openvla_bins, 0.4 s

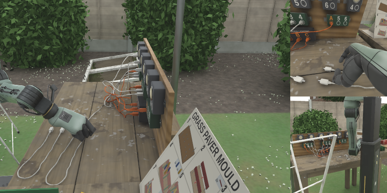R -256 152 1111, 14 62 77, 93 18 -31, 15, tips 22 32 128, 23 80 130, 8 52 89, -13 48 79. Base. Camera 613, 3 -92 -38

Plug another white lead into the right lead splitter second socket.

132 137 160 132 119 144 20 128 131 128 128 126 129 128 128 128 128 128 128 128 128 128
